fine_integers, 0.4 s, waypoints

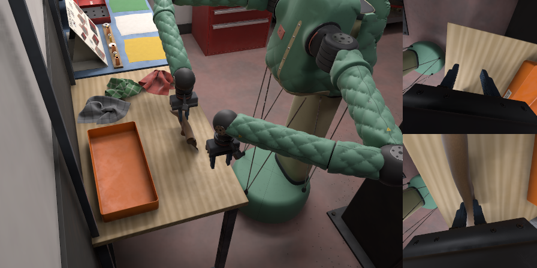R 646 112 961, 0 0 -100, 100 0 0, 15. L 598 432 1010, 0 0 -100, 100 0 0, 50. Base. Camera 966 1176 2011, -25 -65 -72, -95 31 5
64649,11160,96060,-22187,-22217,-21,1516,59787,43194,101050,22205,22219,42,5008,0,0,0

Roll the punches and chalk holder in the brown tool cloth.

64790,11346,96324,-22194,-22218,-29,766,59846,43238,101122,22216,22219,58,5008,2,1,-2
